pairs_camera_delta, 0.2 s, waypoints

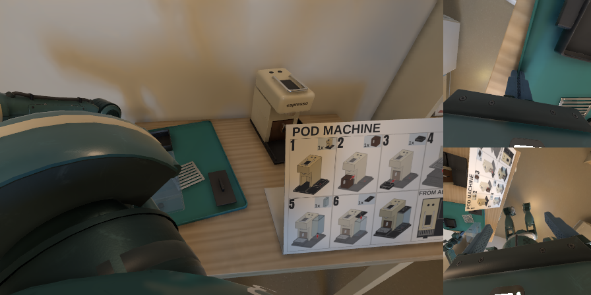R 335 -106 54, 0 75 66, 64 51 -58, 110. L -300 66 666, -1 74 67, 96 -18 22, 4. Base. Head 50 41. Camera 507, 0 -75 -66

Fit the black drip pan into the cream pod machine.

R: position x=+0 y=+0 z=+0 | L: position x=+0 y=-1 z=-1 grip=+18 | base forward=+0 left=+0 turn_left=+0.0
